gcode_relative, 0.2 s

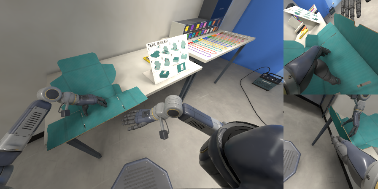R 315 -73 792, 2 4 -100, 40 92 4, 30, tips 55 104 74, 27 144 97, 5 153 102, -18 146 96, -40 122 85. L 489 172 795, 2 -2 -100, -33 94 -3, 96, tips 16 11 122, 21 -105 124, 4 -107 125, -13 -107 121, -28 -103 103. Base. Camera 106 -20 1295, 65 -17 -74, -25 -97 0

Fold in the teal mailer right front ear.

T1 G91 G1 X19.9 Y-45.2 Z8.4 A-1.5 B0.7 C-3.2 S29.4
T2 G91 G1 X-0.1 Y-0.5 Z0.1 A0.0 B0.0 C0.0 S88.2
T2 M100 (thumb) -0.9 0.5 0.1
